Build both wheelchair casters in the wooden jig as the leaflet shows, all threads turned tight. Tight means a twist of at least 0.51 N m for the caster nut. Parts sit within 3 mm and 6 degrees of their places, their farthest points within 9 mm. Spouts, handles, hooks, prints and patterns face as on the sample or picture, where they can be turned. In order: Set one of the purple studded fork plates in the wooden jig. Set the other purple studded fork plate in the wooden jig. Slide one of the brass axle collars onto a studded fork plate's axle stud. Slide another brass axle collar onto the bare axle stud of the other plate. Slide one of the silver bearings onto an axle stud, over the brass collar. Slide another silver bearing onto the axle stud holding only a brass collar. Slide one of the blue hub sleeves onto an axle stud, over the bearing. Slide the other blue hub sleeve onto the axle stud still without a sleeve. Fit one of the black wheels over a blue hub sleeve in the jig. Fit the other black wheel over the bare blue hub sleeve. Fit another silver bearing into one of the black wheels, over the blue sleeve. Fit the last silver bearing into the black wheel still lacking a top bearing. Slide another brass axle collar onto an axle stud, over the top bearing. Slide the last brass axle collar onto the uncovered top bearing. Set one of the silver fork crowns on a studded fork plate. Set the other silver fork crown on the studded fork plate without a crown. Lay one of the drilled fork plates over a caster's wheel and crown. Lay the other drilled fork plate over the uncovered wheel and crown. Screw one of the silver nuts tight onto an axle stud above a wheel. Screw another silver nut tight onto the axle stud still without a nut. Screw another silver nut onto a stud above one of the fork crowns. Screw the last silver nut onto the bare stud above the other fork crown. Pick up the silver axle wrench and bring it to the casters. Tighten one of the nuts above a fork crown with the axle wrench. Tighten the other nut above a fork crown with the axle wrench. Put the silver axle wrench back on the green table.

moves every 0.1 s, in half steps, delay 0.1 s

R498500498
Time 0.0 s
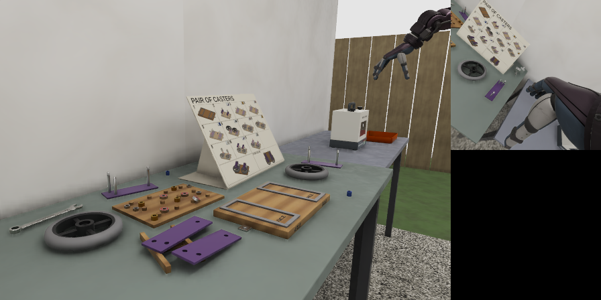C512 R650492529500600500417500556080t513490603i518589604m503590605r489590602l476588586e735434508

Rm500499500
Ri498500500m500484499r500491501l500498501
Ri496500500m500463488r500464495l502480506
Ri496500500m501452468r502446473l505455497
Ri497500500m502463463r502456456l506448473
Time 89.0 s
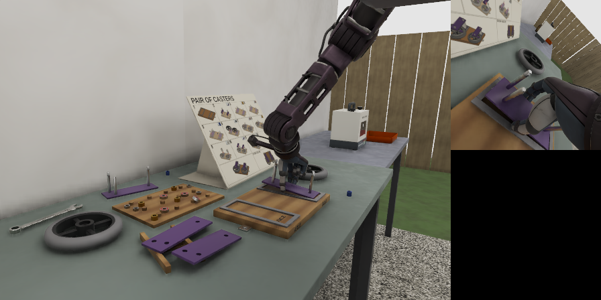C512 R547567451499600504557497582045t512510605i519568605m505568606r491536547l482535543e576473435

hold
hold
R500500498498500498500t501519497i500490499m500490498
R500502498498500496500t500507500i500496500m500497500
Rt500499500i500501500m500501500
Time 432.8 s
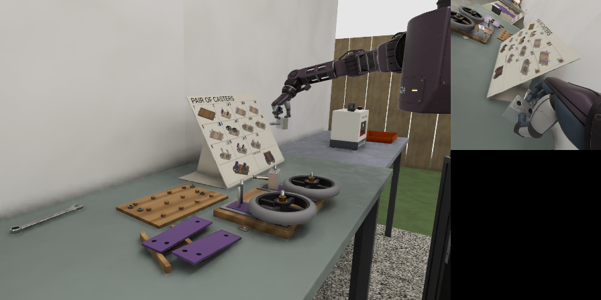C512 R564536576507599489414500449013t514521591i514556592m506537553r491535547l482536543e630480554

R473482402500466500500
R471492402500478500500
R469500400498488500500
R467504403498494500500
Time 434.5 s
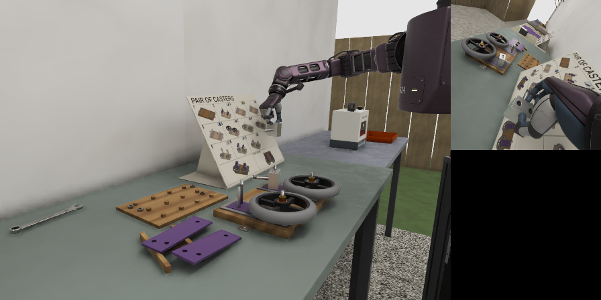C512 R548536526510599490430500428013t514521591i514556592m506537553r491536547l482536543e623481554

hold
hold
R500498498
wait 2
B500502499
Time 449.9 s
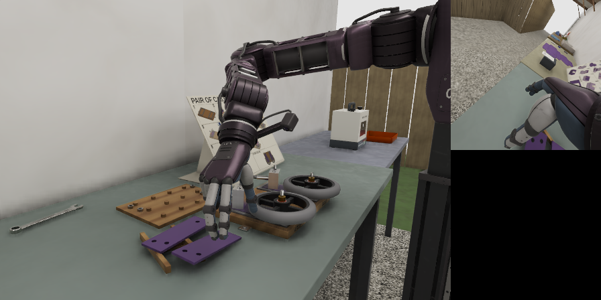C512 R509549356516598492445502416080t513489603i520589604m505590605r492534555l482533550e520488443

R495508512502470504500i500493501m500488500
R492512521505460508500t500506500i500495500m500495500
R488514525505450510500t500503500i500497500m500497500
R488514527503446510500t500503500
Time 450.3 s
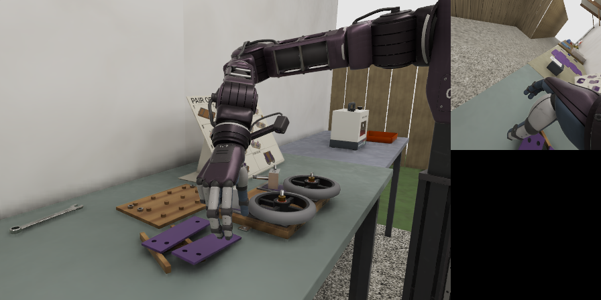C512 R507551358514599497462503407067t513499605i520580606m505578605r492534555l482533550e520487444

R488516527503444510500t500504500i500498500m500496500
R490516527503444510500t499500500i500501500m500499500
R490516527501442512500t500505500i500497500m500497500l500500499
R489516529501442512500t500499500i500499500m500501500l500499500
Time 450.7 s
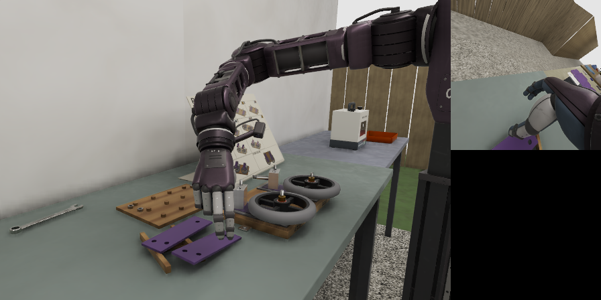C512 R504555365506600504505504400061t512502605i520577606m505576605r492534555l482533550e520488444

R489516529499442512500
R489516529499444510500t500498500i500501500
R489516529497444510500
R489516531497442510500l500501500
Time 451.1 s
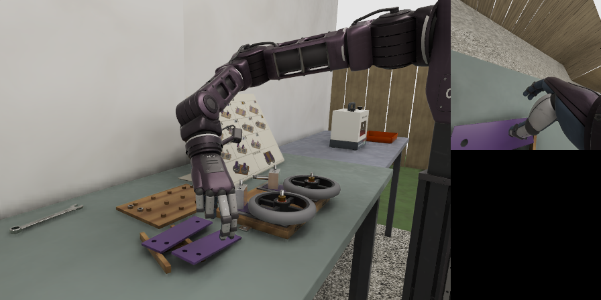C512 R501558372496600503544505410061t513502605i520576606m505576605r492534555l482532550e520490443

R489518531497442510500e495504488
R489516529495446510500
R490512525495454509500
R494510519497464506500
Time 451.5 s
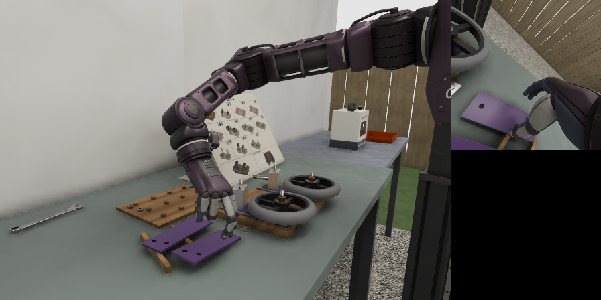C512 R498562378489599497574506433061t513502605i520576606m505576605r492534555l482533550e519491441

R497506510498478502500
hold
hold
R502498498500500502500
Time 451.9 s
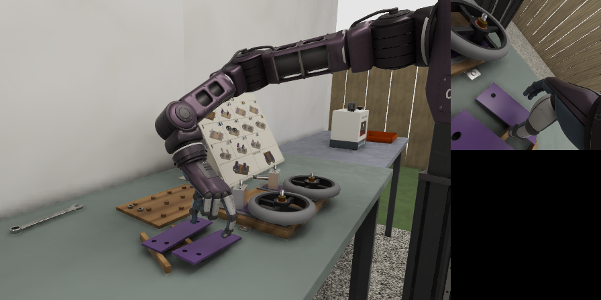C512 R497563380489599494583506444061t513502605i520576606m505576605r492534555l482533550e519492440

hold
hold
R502504500
R502510502
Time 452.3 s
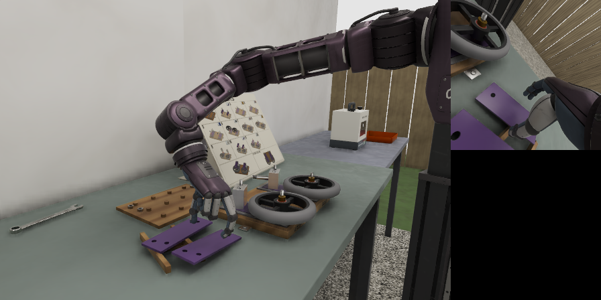C512 R497563380488599494583507444061t513502605i520576606m505576605r492534555l482533550e519492440

R504520502498500500500
R506528501
R504530500
R502530500
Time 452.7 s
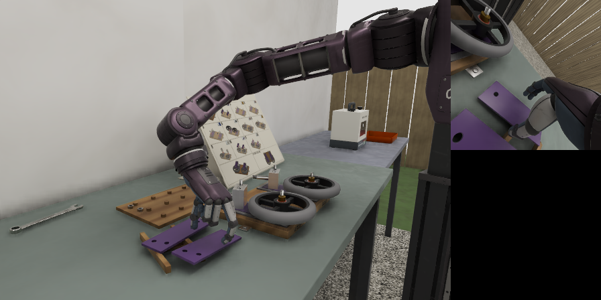C512 R498567380488599493583506444061t513502605i520576606m505576605r492534555l482533550e519493440

R502522500
R502514500
hold
hold
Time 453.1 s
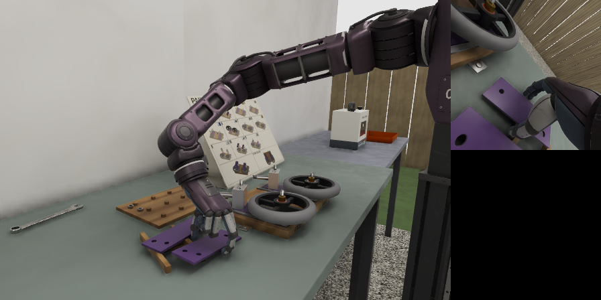C512 R498572380488599493583506444061t513502605i520576606m505576605r492534555l482533550e519496438

hold
Rt500503500i500496500m500495500
hold
Rt500503500i500496500m500495500
Rt500503500i500496500m500495500
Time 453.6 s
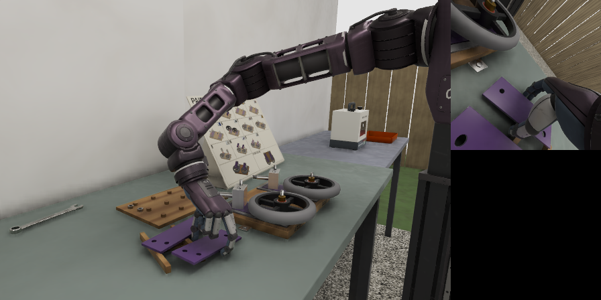C512 R498572380488599493583506444056t513504605i520573606m505573605r492534555l482533550e519496438

Rt500504500i500496500m500495500
Ri500496500m500495500
Rt500503500i500495500m500495500
Rt500499500i500495500m500500499
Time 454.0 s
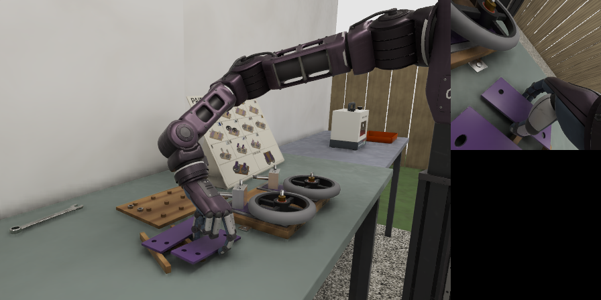C512 R498572380488599493583506444049t513507605i520569606m505568606r492534555l482533550e519496438

Rt500503500i500499500m500498500
Rt501513499i500496499m500495499r500500498l501500498
Rt501523497i499492499m500490498
Rt501524496i499490498m500489497r500500497
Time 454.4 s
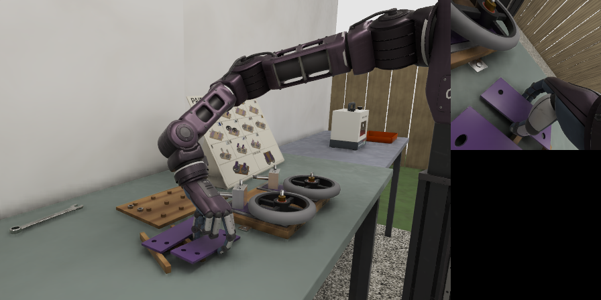C512 R498572380488599493583506444047t513508605i520567605m505567605r492534554l482533549e519496438

Rt501524496i499488498m499487497l500500498
Ri499487498m499486497r500500498
Rr500500498l500500498
Rt501524496m500487497r500500498l501500498
hold
Rr500500498l500501498
hold
R502496500
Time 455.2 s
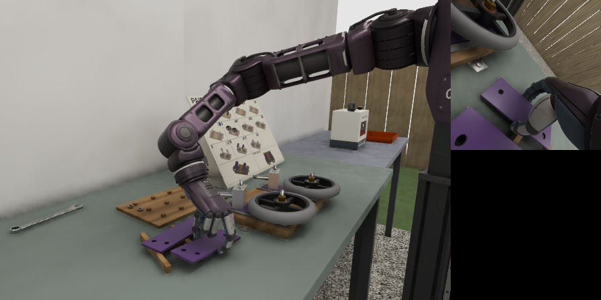C512 R498572380488599493583506444045t513508605i519566605m506566605r492534550l482534545e519496438

R502492500r500501498l500501498
R502486500
R504482500
R504480500
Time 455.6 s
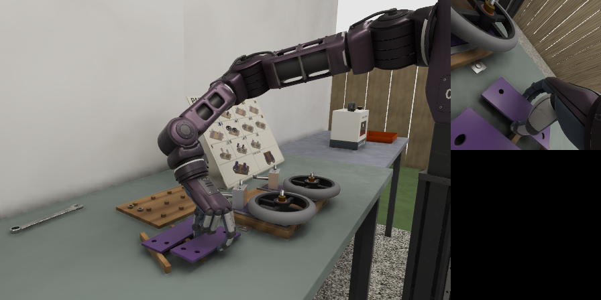C512 R498570380488599493583506444045t513508605i519566605m506566605r492535548l482535543e519495439

R502478500r500501499
R502480498
R502488498
hold
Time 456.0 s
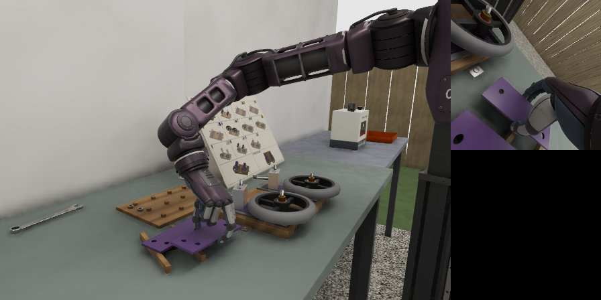C512 R498567380488599493583506444045t513508605i519566605m506566605r492535547l482535543e519494440

hold
R502492500
R502484500
R500466502500502500500
R498448504500504500500
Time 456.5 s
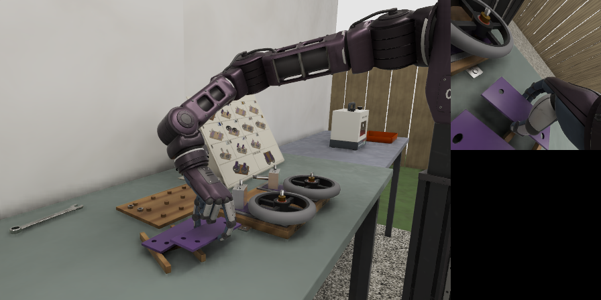C512 R498565380488599493583506444045t513508605i519566605m506566605r492535547l482535543e520492441

R497430506500506500500e504466520
R497420510500510498500
R491422517502516498500
R486434523502522496500
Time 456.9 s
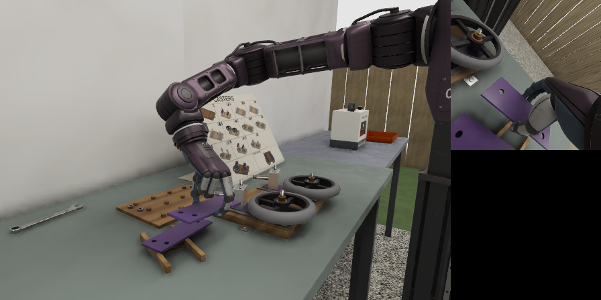C512 R497552381488599493580506440045t513508605i519566605m506566605r492535547l482535543e521487445

R477456532502532496500
R471476539501538494500
R471492539501538494500
R477502532501532494500
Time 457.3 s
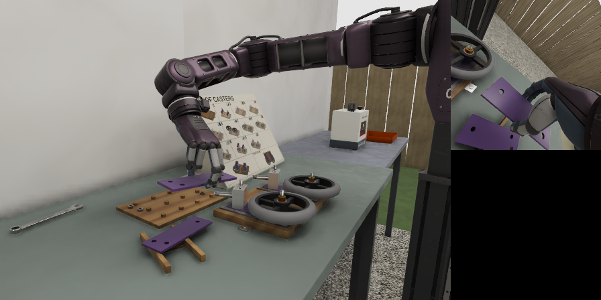C512 R491542389491600497563504423045t513508605i519566605m506566605r492535547l482535543e525483452

R488504521502520496500
R497502506500508500500
hold
hold
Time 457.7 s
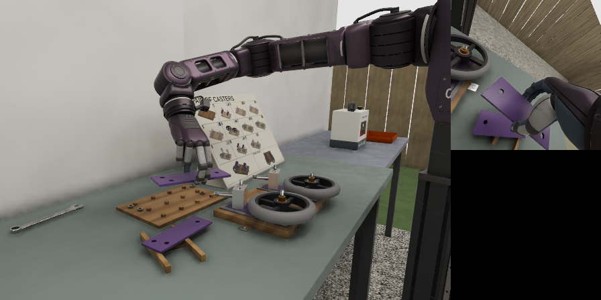C512 R489543393493600499553503415045t513508605i519566605m506566605r492535547l482535543e526483453

hold
R502498500 B500501498
B500505490
B501512478
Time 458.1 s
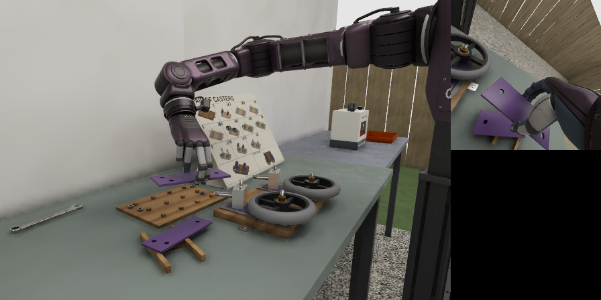C512 R489543393493600499553503415045t513508605i519566605m506566605r492535547l482535543e526483453

B502518467
B502524457
B502528448
B503532440
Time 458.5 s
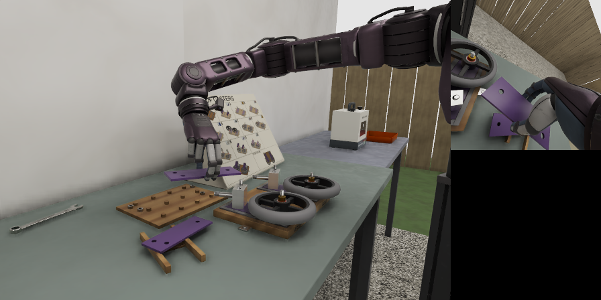C512 R495543401492600499543503410045t513508605i519566605m506566605r492535547l482535543e537483457

B504536433
B505539427
B505541424
B505541424
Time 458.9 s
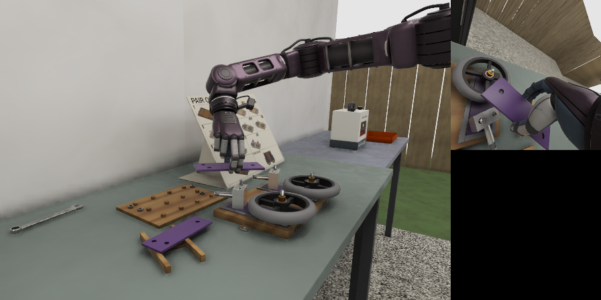C512 R509543415492600501523503403045t513508605i519566605m506566605r492535547l482535543e560483460

B505540424
B505540425
B504538429
B504535434
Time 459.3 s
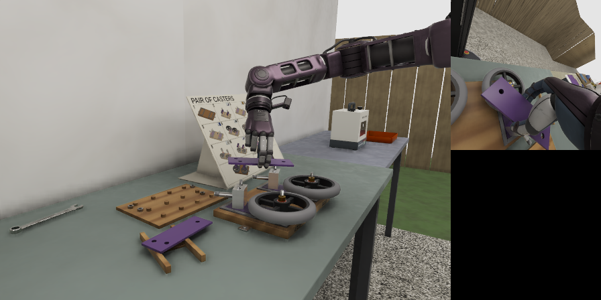C512 R528543425493600503500503400045t513508605i519566605m506566605r492535547l482535543e588483458

B503532440
B503528447
B502522458
B501517468
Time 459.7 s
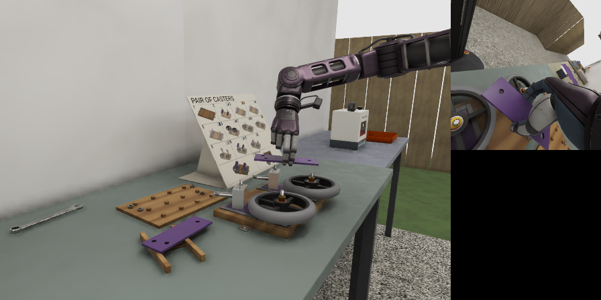C512 R543543430493600504483503402045t513508605i519566605m506566605r492535547l482535543e609483451

B501512478
B501506489
Ri500489499m499487496r499501500
hold
